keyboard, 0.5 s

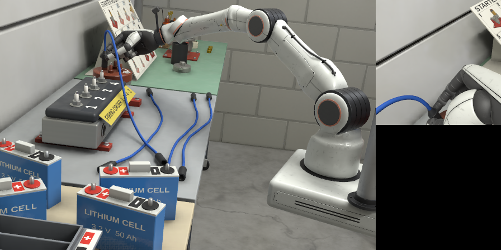R -261 414 1849, -71 51 -48, -55 2 83, 7, tips 22 46 177, 22 86 179, 10 65 88, -15 61 79, -32 60 72. Base. Camera 592, 3 34 94, 100 -9 0

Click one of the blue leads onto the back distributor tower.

> z16 thumb -1 -12 0 index -1 11 -1 middle 0 -1 6 ring 0 -3 8 little 1 -3 8
